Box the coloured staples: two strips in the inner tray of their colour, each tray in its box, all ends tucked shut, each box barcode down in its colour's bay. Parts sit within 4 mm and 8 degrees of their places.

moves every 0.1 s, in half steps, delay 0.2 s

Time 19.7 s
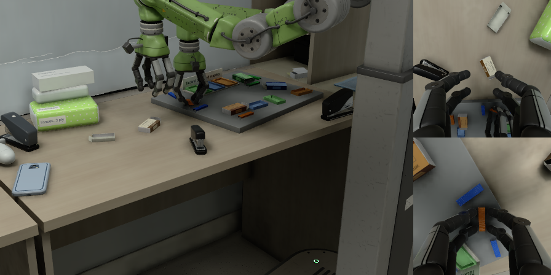C523 R486641671500600500404500472018t518483647i518517647m482517647r482483647e563577662 L463619628500600500432500573044t518530647i518471647m482471647r482529647e529575593

R502500502t500503500i500497500m500497500r500503500
Rt500505500i500495500m500495500r500505500
Rt500505500i500495500m500495500r500505500
Rt500505500i500495500m500495500r500506500
Rt500503500i500494500m500494500r500506500
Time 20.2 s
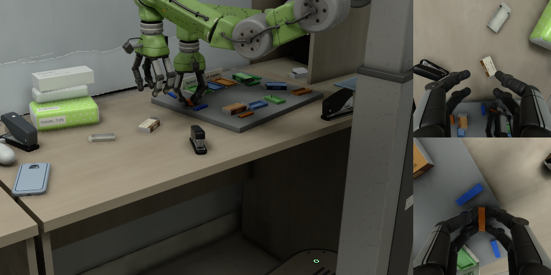C523 R486642671500600500404500472011t518487647i518514647m482514647r482486647e563577662 L463619628500600500432500573044t518530647i518471647m482471647r482529647e529575593

Rt500502498i500496498m500496498r500504498
R504502499t500506497i500491496m500492496r500508496
Rm500491495r500509495
hold
Rm500493497r500507497
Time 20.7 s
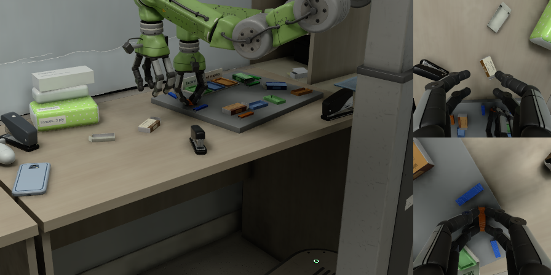C523 R486642671500600500404500472007t518489646i518512647m482512647r482489647e563577662 L463619628500600500432500573044t518530647i518471647m482471647r482529647e529575593

Rt500503499i500494498m500494498r500506498
Rt500502499i500493497m500493497r500507497
Rt500503499i500492497m500492497r500509497
Rt500504498i500491496m500491496r500510496
Rm500490496r500511496
R504502499
R504498499 L504500501
R508490501500496500500 L513502506502500500500
R515480504500492500500 L526506510
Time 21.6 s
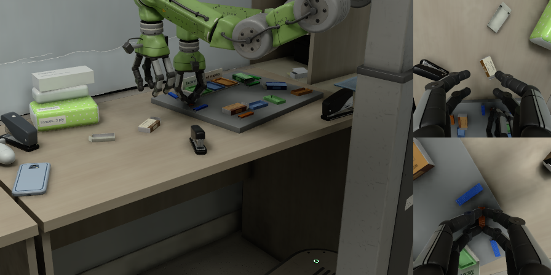C523 R486641671500600500404500472000t518494645i518508645m482508645r482491645e563577662 L463619628500600500432500573044t518530647i518471647m482471647r482529647e529575593

R532472509500482500500i500491496 L549512519
R553472514500468500500 L569518530502500498500
R576476523500452500500 L587524538
R593482528500442498500 L595526542504500497500
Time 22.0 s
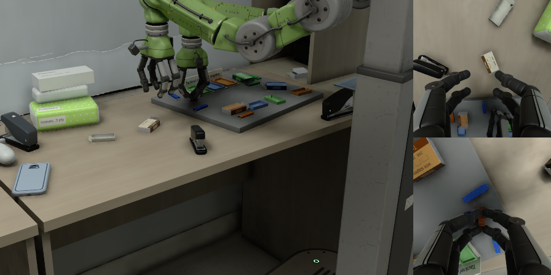C523 R489638672500600500406500465000t518493645i518508645m482508645r482491646e566578662 L468621631500600501432500573044t518530647i518471647m482471647r482530647e533576592

R601488529500436498500 L596526544504500497500
R604490531500434498500 L591526541503500495500
R606494531500432498500 L585526538
R606496531502432498500 L580524535
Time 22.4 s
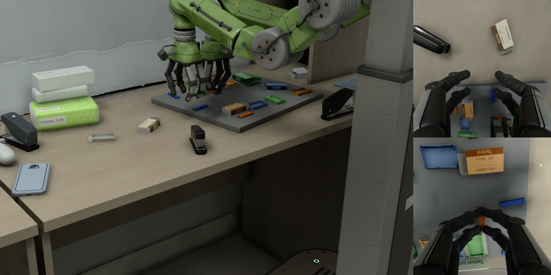C523 R507634677499600500427499432000t518493645i518507645m482508645r482491646e583581662 L487626640501600502432499573044t518530647i518471647m482471647r482530647e542581588

R606498531502432498500 L578524535504500497500
R604500531500432498500 L576522533503500495500
R601502529500434498500 L567520530503500495500
R597502528502436498500 L556516526
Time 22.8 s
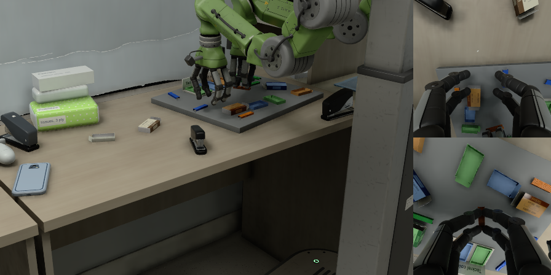C523 R529633684499600500468500405000t518493645i518507645m482508645r482491646e602582660 L504632648503600503432499573044t518530647i518471647m482471647r482530647e546584584

R591504527502440498500e562480468 L541512518
R587504525502444498500 L524506511
R582506524502448498500 L513502504
R578508521502450498500e535500464
